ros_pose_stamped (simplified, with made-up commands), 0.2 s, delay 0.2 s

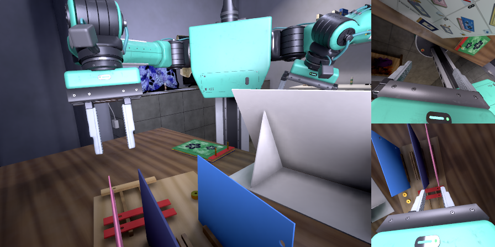R 751 -152 208, 19 15 -97, 58 -81 -1, 40. L 343 217 206, -40 -23 -89, -20 -92 33, 110. Base. Camera 1034 52 312, -94 -26 -23, -26 96 -7
right_pose: {position: {x: 0.7513, y: -0.1522, z: 0.2081}, orientation: {x: -0.945, y: -0.304, z: -0.116, w: 0.041}}
right_gripper: {position: 0.0399}
left_pose: {position: {x: 0.3431, y: 0.2172, z: 0.2058}, orientation: {x: 0.963, y: -0.130, z: -0.190, w: 0.144}}
left_gripper: {position: 0.1100}
base: {forward: 0.0000, left: 0.0000, turn_left: 0.000}

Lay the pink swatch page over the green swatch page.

right_pose: {position: {x: 0.7772, y: -0.1538, z: 0.1900}, orientation: {x: -0.937, y: -0.324, z: -0.125, w: 0.039}}
left_pose: {position: {x: 0.3430, y: 0.2173, z: 0.2058}, orientation: {x: 0.962, y: -0.130, z: -0.190, w: 0.144}}
